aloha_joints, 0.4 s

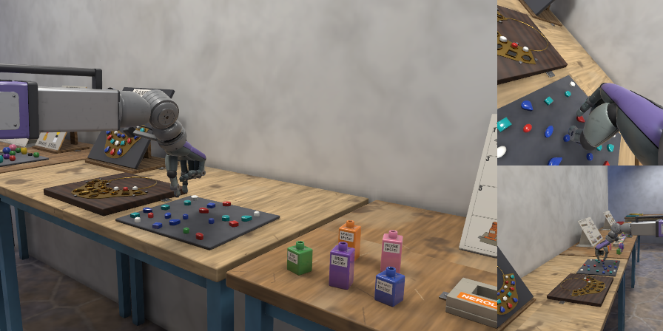R joints 20 87 127 21 -55 -36, 728 -175 75, 0 0 -100, 99 16 0, 8, tips 15 28 122, 16 64 122, 6 36 87, -9 31 79, -18 32 70. Torso joints 589. Base. Camera -114 -868 363, 84 51 -21, 52 -86 0
[0.349, 1.515, 0.127, 0.365, -0.964, -0.629, 0.08, 0.015, 0.028, 0.122, 0.016, 0.064, 0.122, 0.006, 0.036, 0.087, -0.009, 0.031, 0.079, -0.018, 0.032, 0.070, 0.589, 0.000, 0.000, 0.000]

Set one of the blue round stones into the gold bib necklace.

[0.468, 1.504, 0.144, 0.397, -0.976, -0.698, 0.09, 0.015, 0.027, 0.122, 0.016, 0.064, 0.122, 0.006, 0.036, 0.087, -0.009, 0.031, 0.078, -0.018, 0.033, 0.071, 0.589, 0.000, 0.000, 0.000]
